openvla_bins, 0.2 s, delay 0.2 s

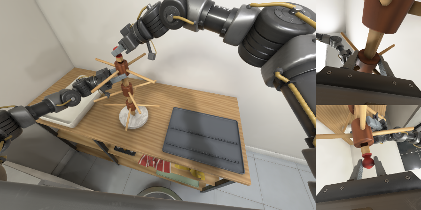R -165 -223 508, -79 19 59, -28 74 -62, 32. L -165 -157 590, 94 -35 -6, -24 -75 62, 57. Base. Camera 726, 0 -64 -77

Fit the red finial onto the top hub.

128 128 128 128 128 128 2 128 128 128 128 128 128 110 128 128 128
